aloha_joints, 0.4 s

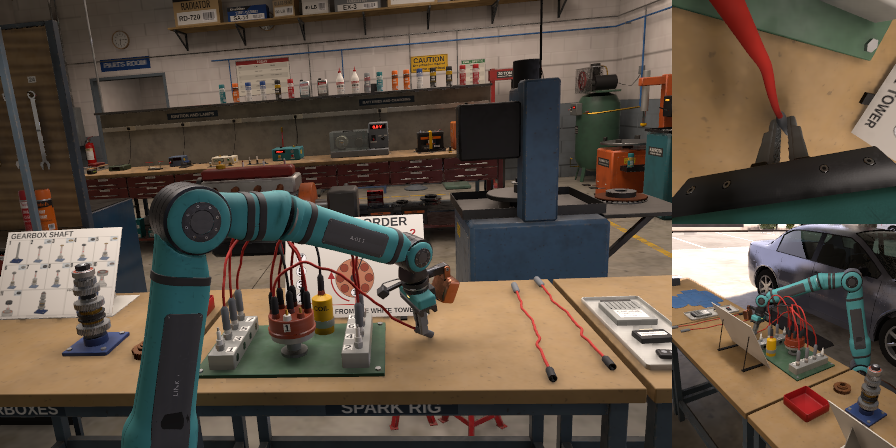R joints 33 9 105 7 54 12, 665 -372 30, 23 -4 -97, 74 66 15, 11. Base. Camera -539 -661 598, 90 38 -22, 37 -92 -7
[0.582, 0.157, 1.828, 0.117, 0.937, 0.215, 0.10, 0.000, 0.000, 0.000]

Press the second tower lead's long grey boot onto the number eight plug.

[0.577, 0.193, 1.679, 0.095, 1.198, 0.338, 0.00, 0.000, 0.000, 0.000]
